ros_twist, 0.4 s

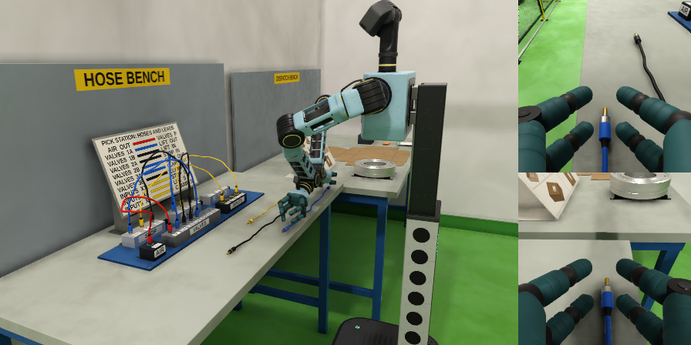R 337 -267 55, 2 -92 -39, -100 -2 0, 20, tips 19 -18 131, 19 18 131, -19 18 131, -19 -18 131. L 335 259 54, 7 92 -39, 100 -8 0, 20, tips 19 18 131, 19 -18 131, -19 -18 131, -19 18 131. Base. Camera -158 1545 574, 41 -88 -25, -91 -42 -2

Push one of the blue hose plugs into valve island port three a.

right_twist: {linear: {x: -0.003, y: -0.004, z: -0.050}, angular: {x: 0.00, y: 0.00, z: 0.00}}
right_gripper: {position: 0.020}
right_thumb: {thumb_x: 0.000, thumb_y: 0.000, thumb_z: 0.000}
right_index: {index_x: 0.000, index_y: 0.000, index_z: 0.000}
right_middle: {middle_x: 0.000, middle_y: 0.000, middle_z: 0.000}
right_ring: {ring_x: 0.000, ring_y: 0.000, ring_z: 0.000}
left_twist: {linear: {x: -0.001, y: -0.001, z: -0.049}, angular: {x: 0.00, y: -0.01, z: 0.01}}
left_gripper: {position: 0.020}
left_thumb: {thumb_x: 0.000, thumb_y: 0.000, thumb_z: 0.000}
left_index: {index_x: 0.000, index_y: 0.000, index_z: 0.000}
left_middle: {middle_x: 0.000, middle_y: 0.000, middle_z: 0.000}
left_ring: {ring_x: 0.000, ring_y: 0.000, ring_z: 0.000}
cmd_vel: {linear: {x: 0.000, y: 0.000}, angular: {z: 0.000}}
